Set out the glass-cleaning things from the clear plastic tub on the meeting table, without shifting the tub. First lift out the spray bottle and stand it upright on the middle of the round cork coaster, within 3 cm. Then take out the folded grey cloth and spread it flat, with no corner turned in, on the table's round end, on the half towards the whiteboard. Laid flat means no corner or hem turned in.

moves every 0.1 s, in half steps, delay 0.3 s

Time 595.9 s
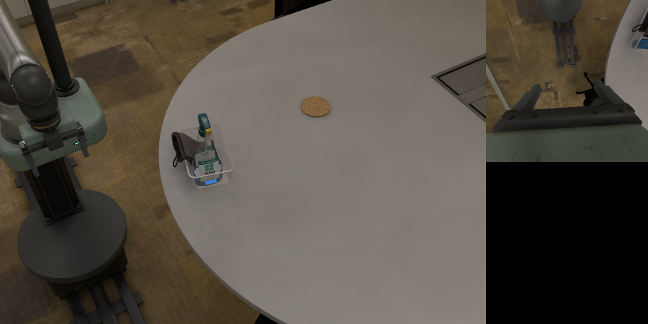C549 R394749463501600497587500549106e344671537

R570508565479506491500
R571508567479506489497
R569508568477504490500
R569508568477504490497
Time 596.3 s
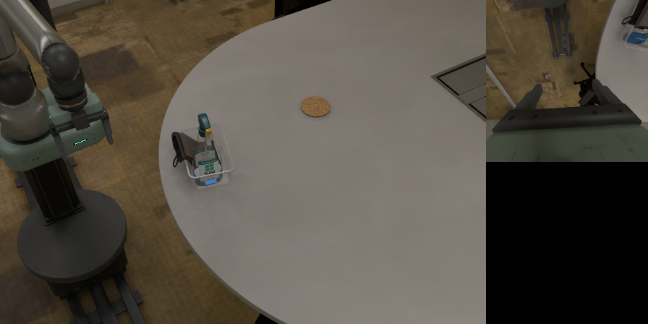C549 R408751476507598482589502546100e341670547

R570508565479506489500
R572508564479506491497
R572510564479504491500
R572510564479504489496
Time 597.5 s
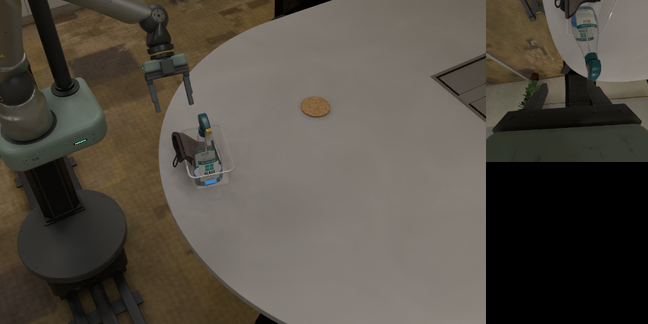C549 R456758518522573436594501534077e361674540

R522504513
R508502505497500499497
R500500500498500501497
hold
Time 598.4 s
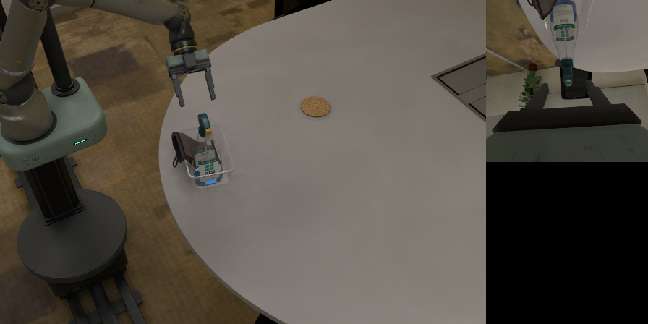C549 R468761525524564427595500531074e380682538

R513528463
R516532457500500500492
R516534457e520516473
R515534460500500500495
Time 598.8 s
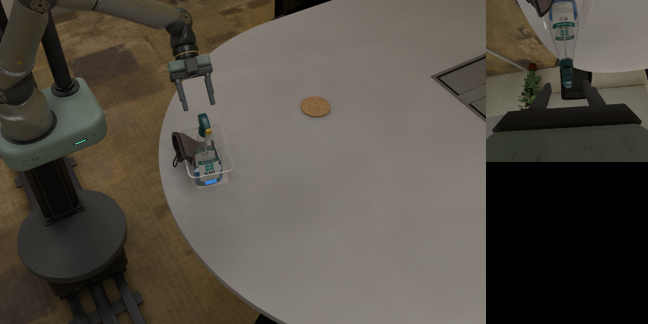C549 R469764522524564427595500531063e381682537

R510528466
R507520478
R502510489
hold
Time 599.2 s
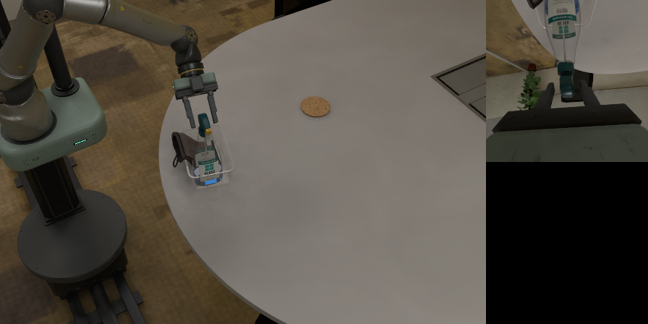C549 R473771512523564427595500531050e385686531

R500500500
R500500500500500500460
R500500500500500500460
R500500500500500500460
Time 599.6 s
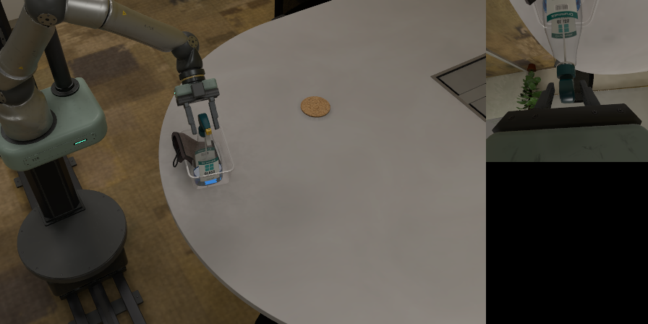C549 R473773510524564427595500531050e386687530

R500500500500500500490
R500500500500500500490
R500500500500500500490
hold
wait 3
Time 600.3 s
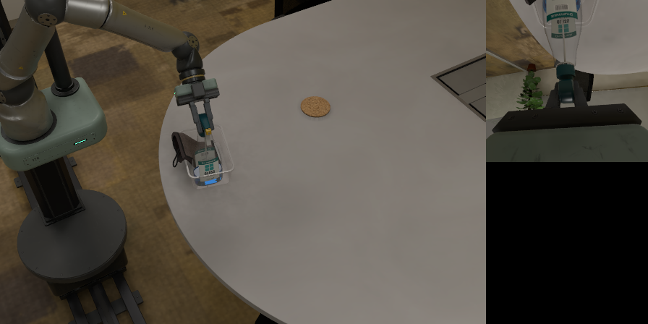C549 R473773510524564427595500531021e386687530

R500482500
R500460500
R500434500
R501418502
R501408502
R504408505499498498500
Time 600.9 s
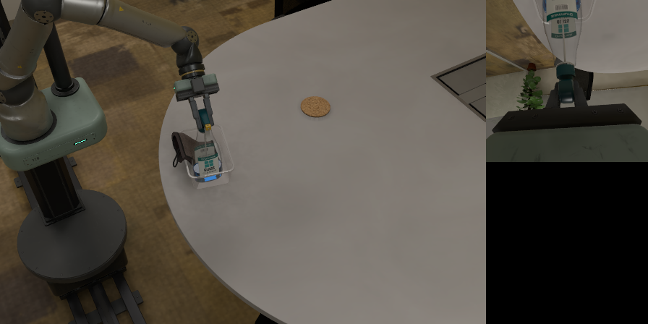C549 R473767510523564427595501531021e384686531

R524416519499490498500
R546434536500482500500
R566464554500474500500e523512498
R577488567499466498500e535520495
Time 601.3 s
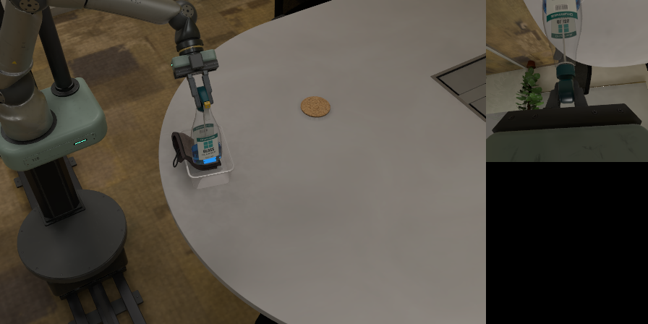C549 R474747511525564428594500533021e377681534

R583500571499464498500
R584500573499464498500
R584502573500464500500
R584502573500464500500
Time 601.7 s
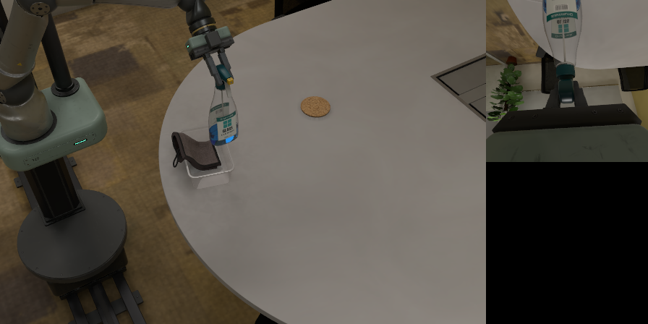C549 R489741524540564434585500552021e381683534

R584502573502464499500
R582504573502462499500e550538502
R580506574499462498500e550542502
R580512574499464498500
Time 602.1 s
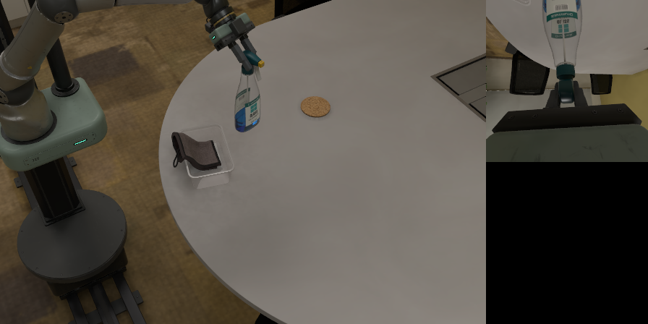C549 R508741540555564447569501573021e391689536

R580518574499464498500
R579522572502464499500
R577528571502462499500
R572534571500462500500
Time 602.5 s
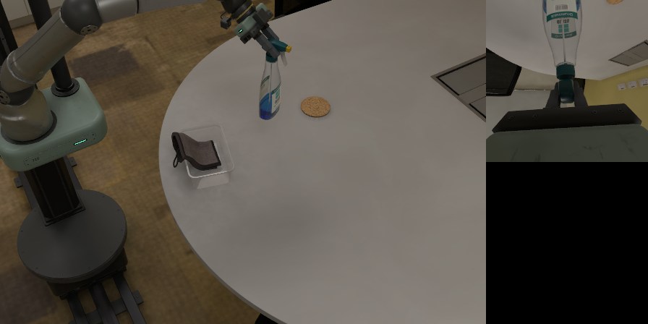C549 R525743556568564464546500589021e403699537

R572538569499464498500
R572540569501464497500
R565538563502468499500
R558534557500470500500
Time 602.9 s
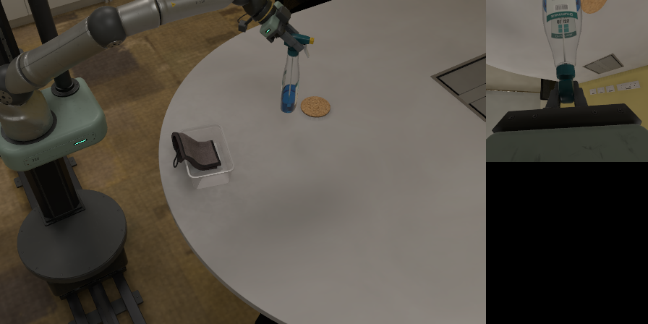C549 R542750571575565484520500598021e414712542

R550528552499474498500
R534524534499484498500
R514514514499492498500
R503504501
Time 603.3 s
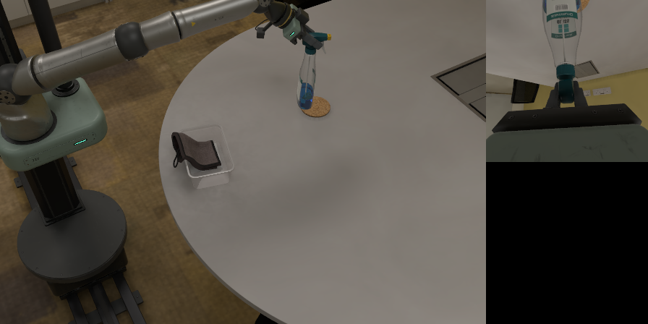C549 R556758585576565503496500600021e425731553

hold
hold
hold
hold
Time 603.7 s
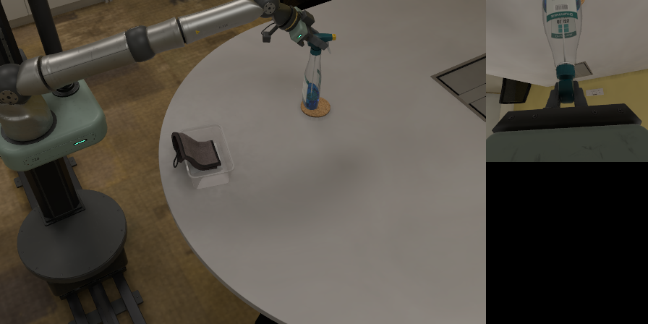C549 R559761588576564507490500600021e427743566

hold
hold
R499500503 B501500500
R497500503 B502500500
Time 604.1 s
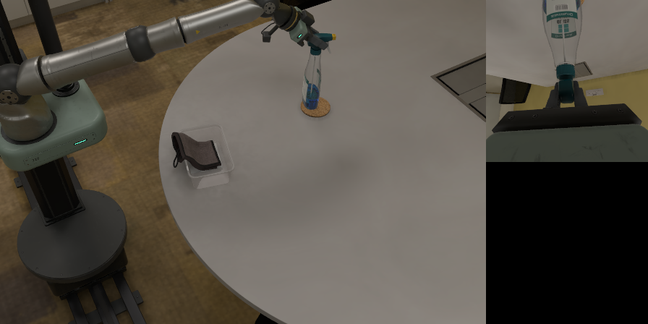C549 R559761588576564507490500600021e427742566

R497498503 B503500500
R496498506 B504500500
R494498513 B505500500
R493498509 B506500500
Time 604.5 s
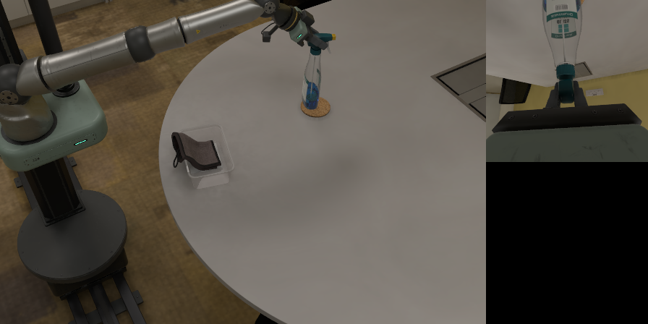C549 R559761588576564507491500600021e427741564

R493498509 B508500500
R492500514 B509500500
R491498516 B509499500
R489498517 B509499500
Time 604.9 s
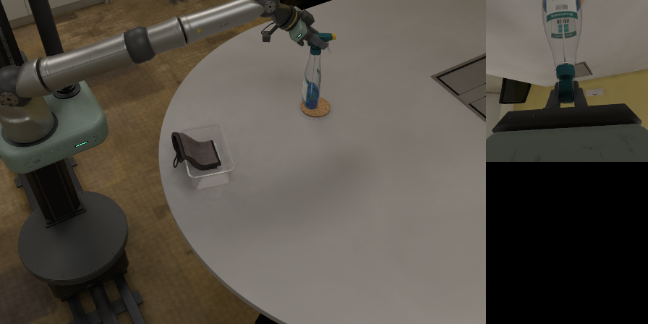C549 R559761588576564507491500600021e428739559

R488498518 B510500500
R489500521 B511500500
R488498520e499494496 B512500500
R487500522e500494496 B513500500
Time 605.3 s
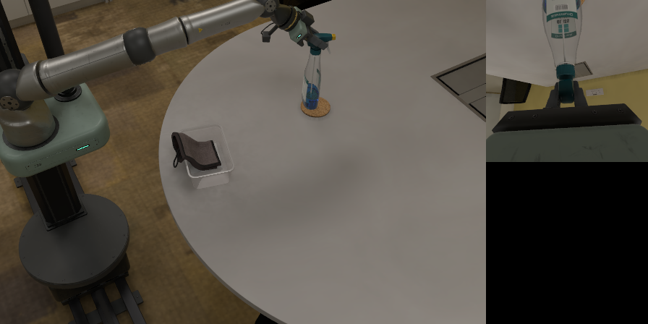C549 R559761588576564507490500600021e429736554

R487500522 B514500500
R486496525 B514500500
R487500527 B515499500
R485500527 B515499500
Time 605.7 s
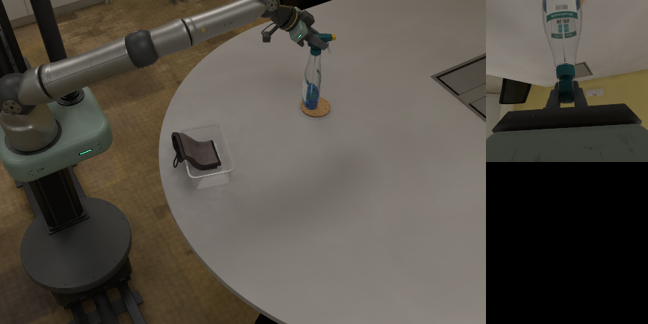C549 R559761588576564507490500600021e431734548

R483498524 B516500500
R485500527 B516500500
R485498527 B516500500
R484498530 B516500500
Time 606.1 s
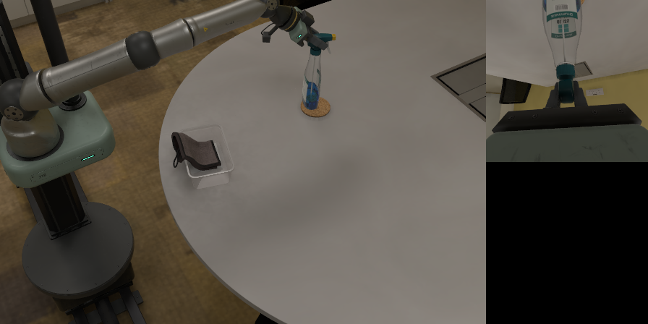C549 R559761588577564507491500600021e433731543

R484500530 B517500500
R483498528 B517499500
R485498527 B517499500
R483496528 B517500500
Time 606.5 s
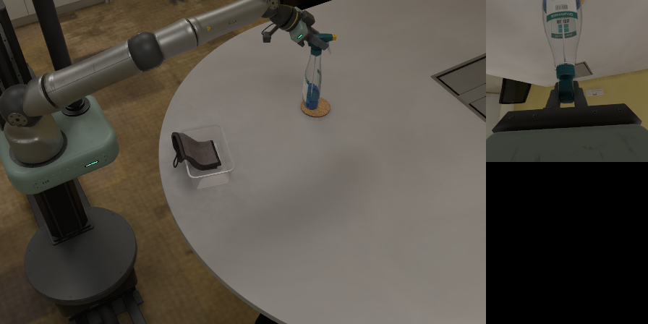C549 R559761588576564507490500600021e436728538

R484502532 B517500500
R483498528 B517500500
R484498530 B516500500
R485500527 B516500500
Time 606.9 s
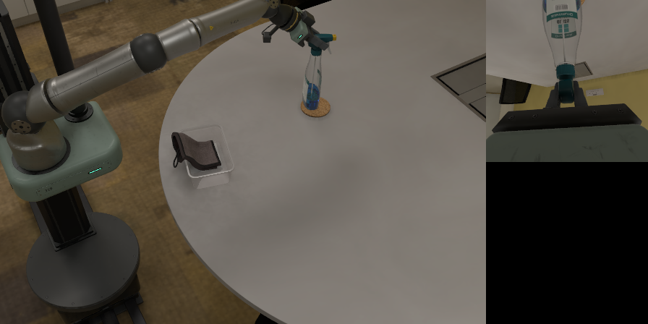C549 R559761587576564507490500600021e438726534

R483500528 B516499500
R484498525e499500509 B516499500
R486496525 B515500500
R489502526 B514500500
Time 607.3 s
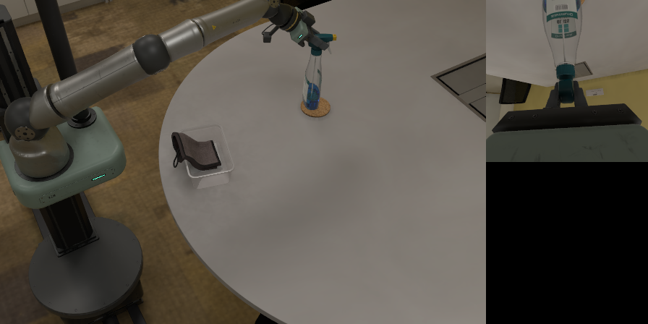C549 R559761588576564507490500600021e441725531

R486498525 B514500500
R485498523 B514500500
R487500522 B513500500
R488498520 B512499500
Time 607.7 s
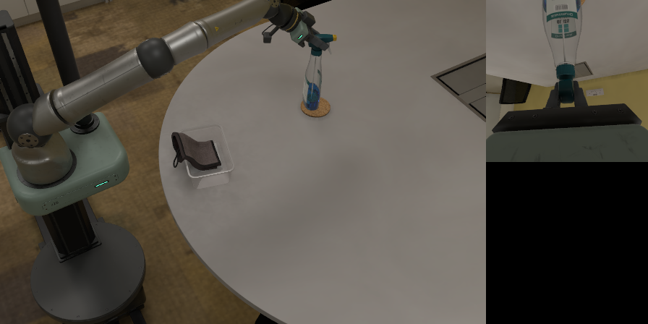C549 R559761587576564507490500600021e443725527

R488498520 B511499500
R489498517 B511500500
R492502518 B510500500
R491500514 B509500500
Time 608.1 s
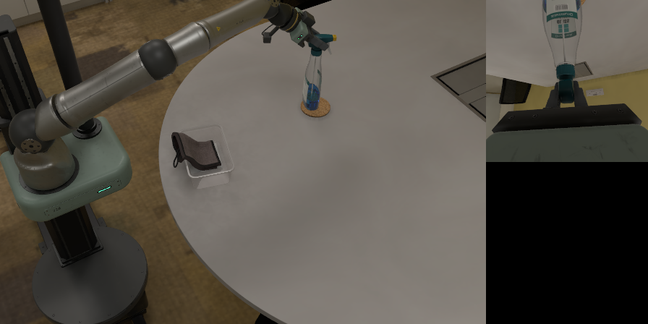C549 R559761587576564507490500600021e445724524

R492498514 B508500500
R492498514 B507500500
R494498511 B506500500
R495498508 B505500500
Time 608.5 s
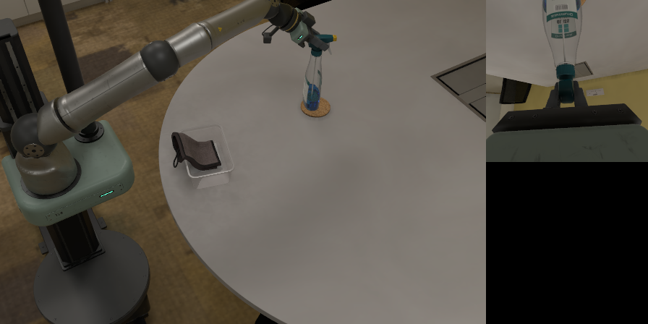C549 R559761587576564507490500600021e446724523

R496500506 B504500500
R498500505 B503500500
R497498503 B502500500
hold
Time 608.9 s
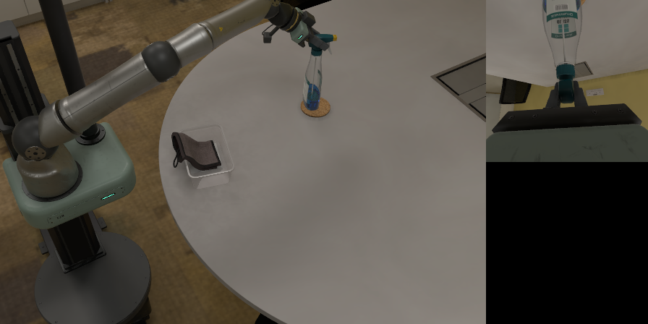C549 R559761587576564507490500600021e447724522

R498498501
hold
hold
hold
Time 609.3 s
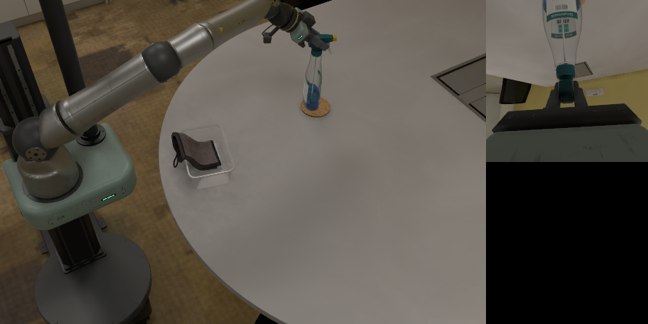C549 R559761587576564507490500600021e448723521

R505502507500494500500
R510508515500488500500
R517514528500482500500
R523518536500476500500
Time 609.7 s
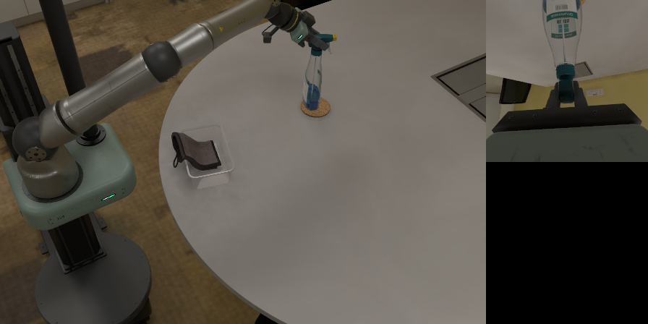C549 R559761587576564508490500599021e448723522

R522522534500476500500
R519526527502480499500
R511528517502488499500
R503530507500494500500
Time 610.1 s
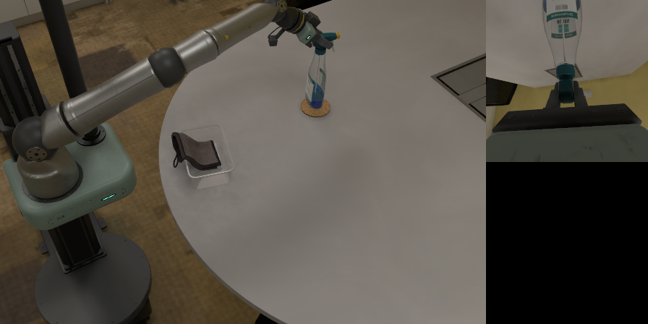C549 R563764593574565519475500597021e450730524

R499522503
R499516498
R500510500
hold
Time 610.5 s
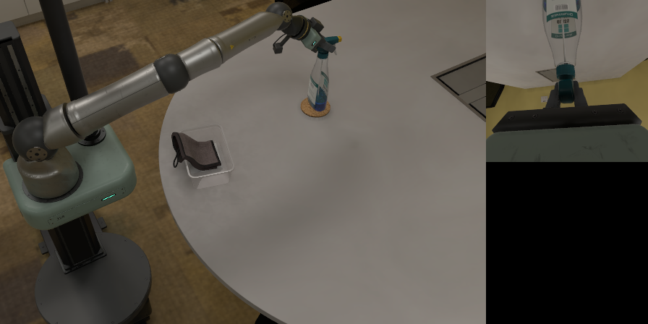C549 R565771597572564525467500594021e452737526

hold
R499500498500500500534
hold
hold
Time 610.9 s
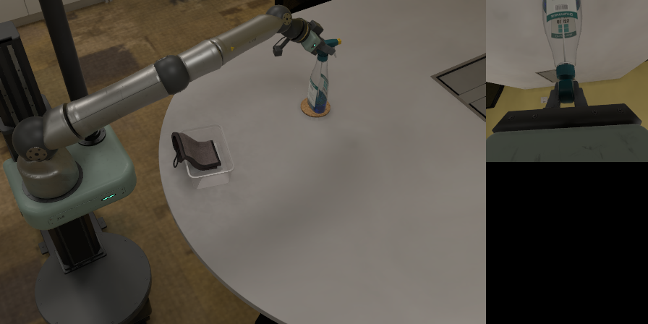C549 R565772597572564525467500594021e452737526

hold
hold
R492494497
R481484495
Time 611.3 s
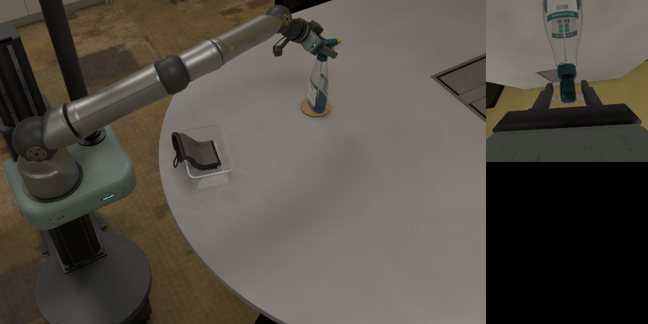C549 R565772596572564525467500594055e452737525

R468468489
R456462487
R455460483e483442455
R457462484e483450462
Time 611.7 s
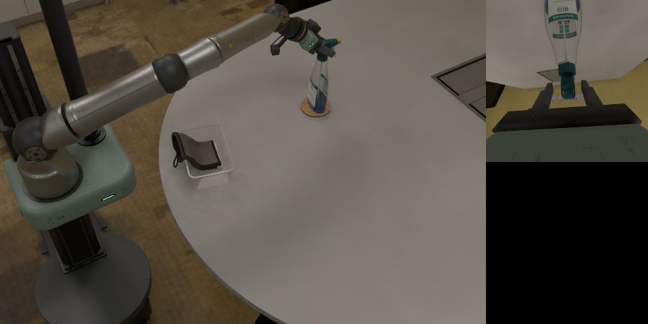C549 R563770596573564525467500594055e452733523

R466470490e485462473
R476480494
R490492495
hold
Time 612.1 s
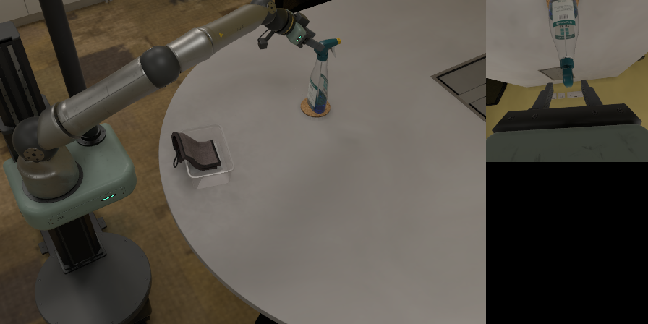C549 R553761592573564525467500594055e448720513

hold
hold
R488506490499500503500
R472512477497500508497
R454520460496500512500
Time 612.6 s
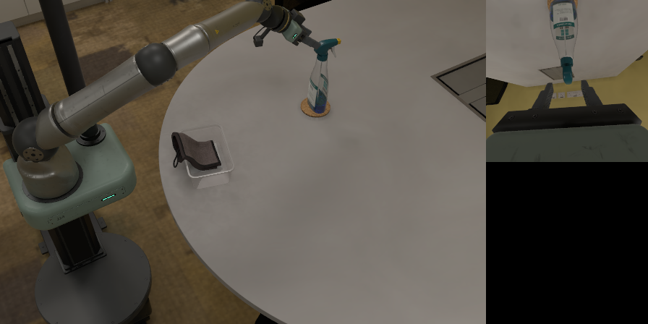C549 R551760591572564525467500594055e446717511

R438528449494500517497
R428532440493500520500
R425534439493498520500e476466438
R424536437493498522500e476472438
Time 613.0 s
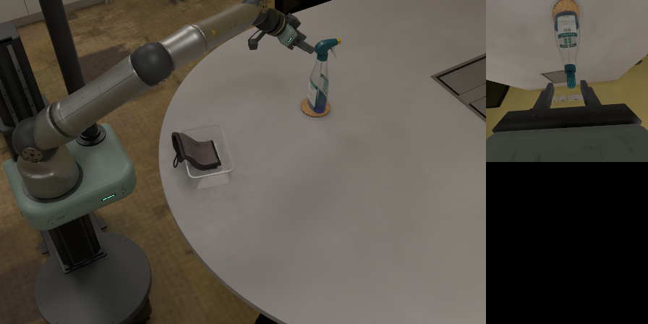C549 R545762587569568524467500594052e444712506

R422534436493498522496e472472444
R420534437492498523500e470474449
R422534436492500523497e471478451
R422534438492500523500e471480453
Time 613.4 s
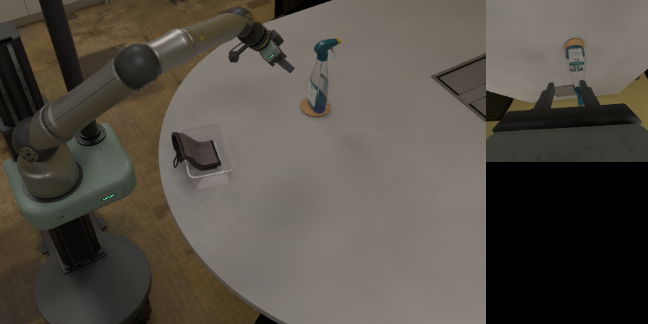C549 R529770573558578521466500594049e438704493

R422534438493498522500e471482453
R422532436493498522500e470484456
R422534436492498523496e471486458
R422534438491500521500e472488460
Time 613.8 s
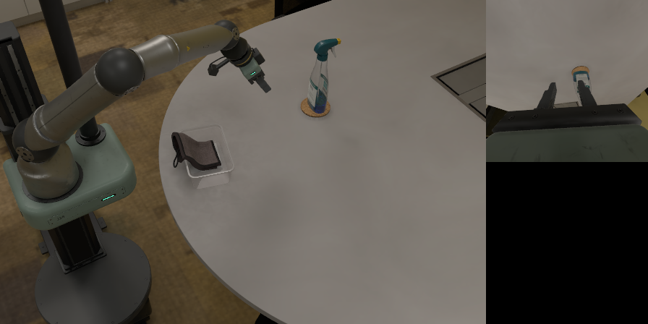C549 R512777559545588516466501594042e431698482

R422536438493500520500
R424540437493498522500
R428546440492498524497
R432558447492498524500e499512470
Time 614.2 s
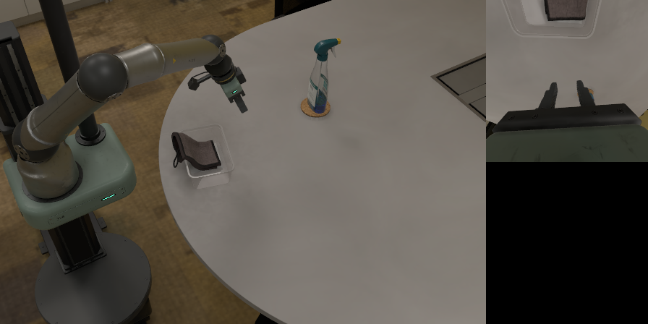C549 R495784545531594511465501594038e424695473

R439568453492498523500e511522474
R453574460493500520500e524528484
R463574471494500517500e531532492
R473560480494498513500e528528496
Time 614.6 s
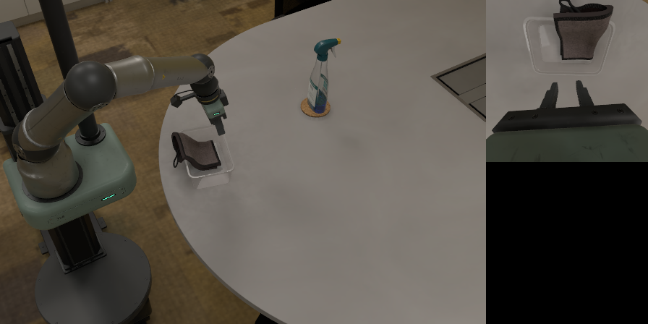C549 R479795532515599506464500593035e421695465

R484538487495500508500
R492518495498500505500
hold
hold
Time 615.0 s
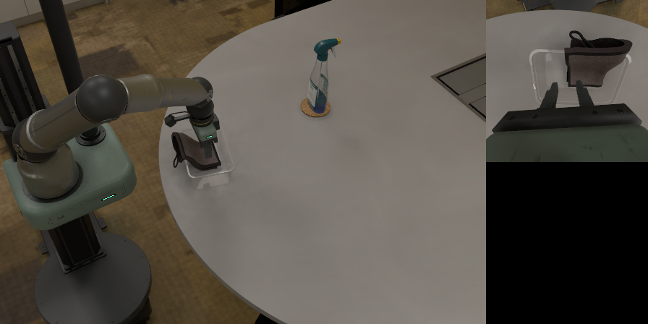C549 R470810525502600501463500593035e426701462

hold
R501512502
R500528504500498500500
R498542507500496500500
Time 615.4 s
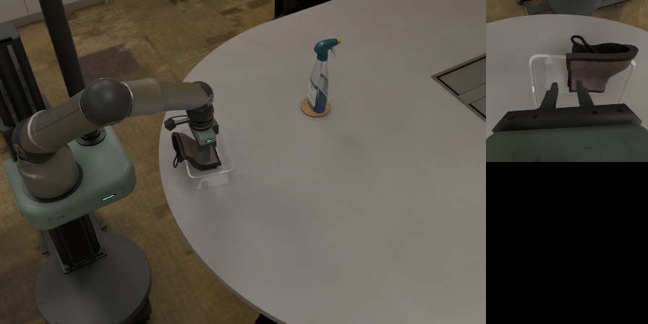C549 R469812524500600500463500593035e427702462

R497548510500494500500
R498546507
R500540504500498500500
R499530503
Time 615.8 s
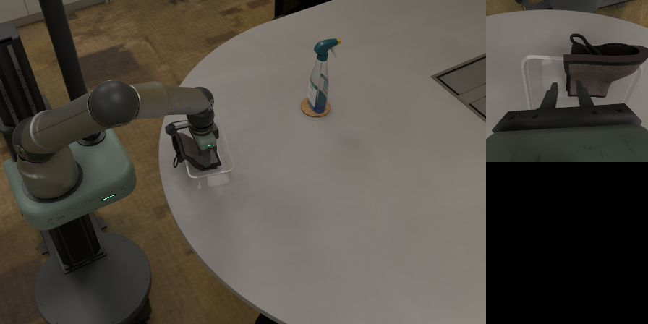C549 R469819525500600500461500592035e431705464

R501522502500498500491e513516499
R499512503e508510499
R497504508500500500488e503502503
R495502510
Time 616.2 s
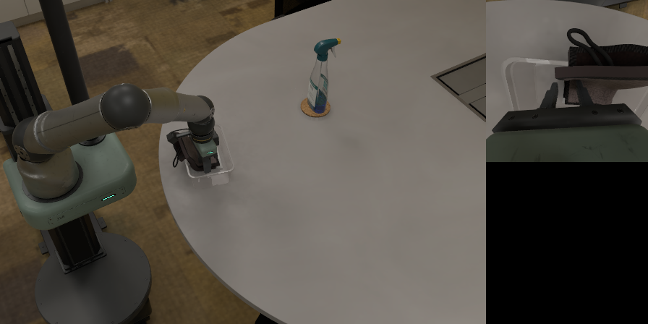C549 R469827526500600500459500591035e436709466

R495502508500500500491
R495502508
R495502508
R497502510
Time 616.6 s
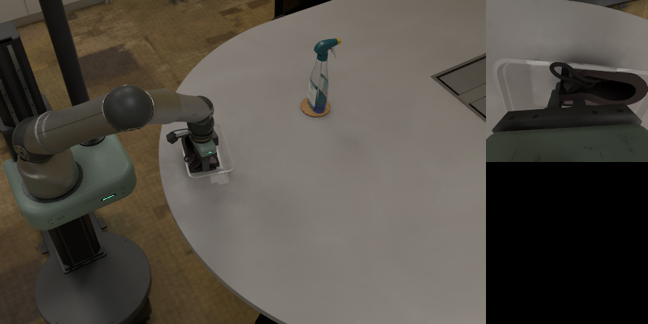C549 R468828528500600500459500591008e437710467

R497502508
R498502505
hold
hold
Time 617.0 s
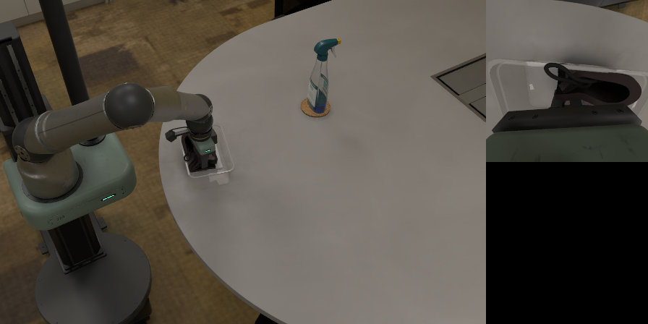C549 R467828530500600500459500591008e437710468

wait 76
R498488505
R495472510
R494460511
R494456511
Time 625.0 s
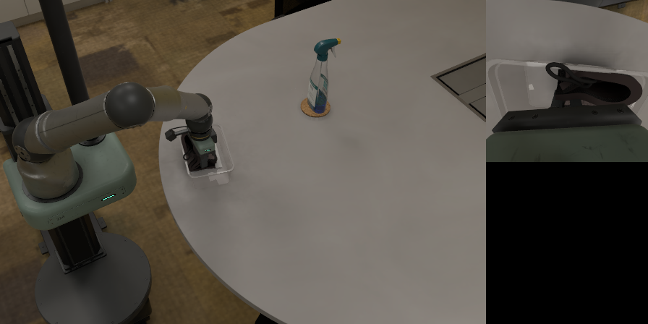C549 R467828530500600500459500591008e437710469

R495460510e483482496
R497468510e488488496
R498482505e493492498
hold
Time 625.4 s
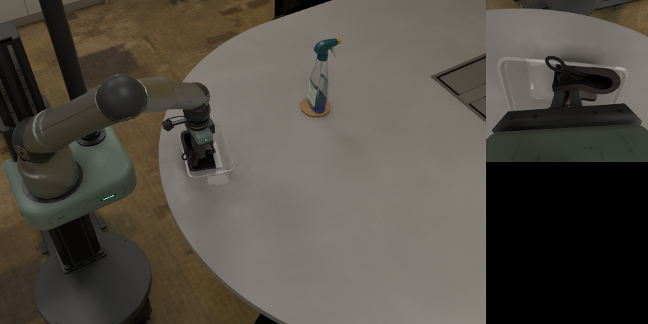C549 R466819533500600500459500591008e434705469

hold
hold
R499482509502500495500
R496462517505500490500
R492440524506500487500
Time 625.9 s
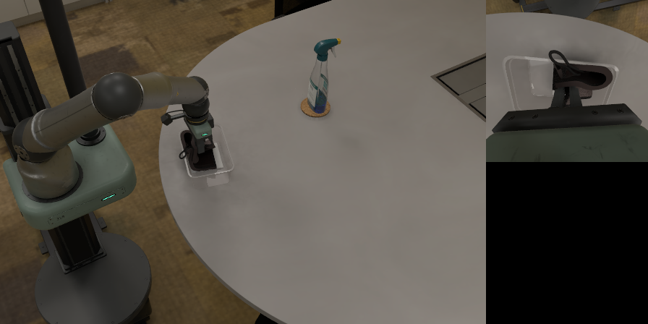C549 R465816533500600500459500591008e432704469

R494426528507500484500e446452504
R495414526508500482500e435450499
R496406519508500482500e427450494
R501400508508500482500e420454488
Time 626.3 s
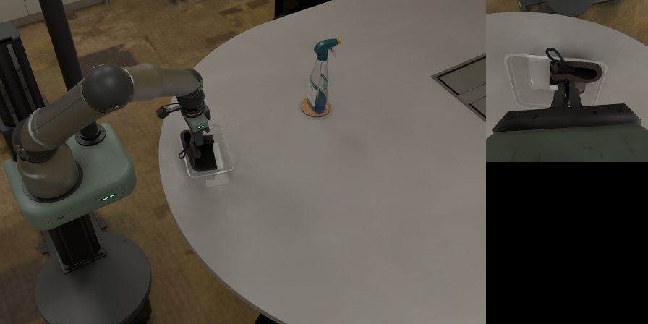C549 R464808537506600503459500591008e426697470

R506398500508500482500e417462480
R509396495508500482500e421472473
R512394491508500482500e429482465
R516394485508500482500e441494458
